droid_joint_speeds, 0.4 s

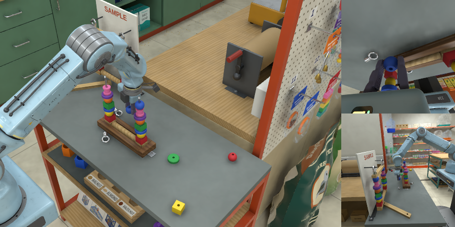R joints 12 55 27 89 -43 54 -156, 626 50 71, -5 1 -100, -21 -98 0, 30. Torso joints 576. Camera -66 -765 963, 57 51 -65, 68 -73 2

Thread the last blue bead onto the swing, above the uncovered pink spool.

[-0.22, -0.31, -0.11, -0.11, 0.27, 0.30, 0.47, 1.00, 0.000]
